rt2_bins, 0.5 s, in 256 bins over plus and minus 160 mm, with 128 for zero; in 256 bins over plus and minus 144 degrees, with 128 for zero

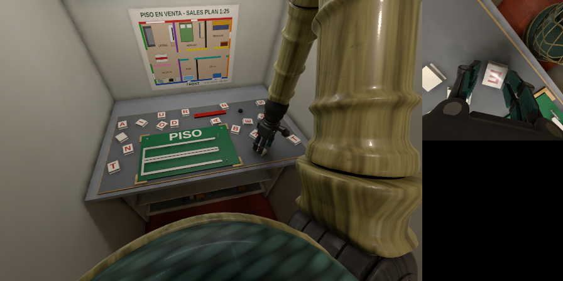R 479 -473 46, 0 0 -100, -27 96 0, 57. Head -25 48. Camera 123 -34 649, 61 -28 -74, -42 -91 0

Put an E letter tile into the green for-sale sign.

0 128 128 127 128 128 128 125 128 128
